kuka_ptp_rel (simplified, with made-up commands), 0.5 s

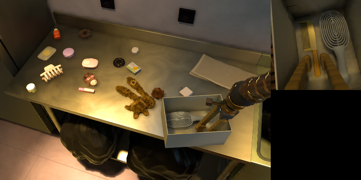R joints 22 15 138 35 32 -122, 535 -104 30, 11 29 -95, 93 -36 0, 27. Camera 153 347 1088, 55 -20 -81, -37 -93 -3

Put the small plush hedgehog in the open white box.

PTP_REL {A1 -0.23, A2 -5.20, A3 -2.75, A4 -5.86, A5 6.66, A6 7.45}
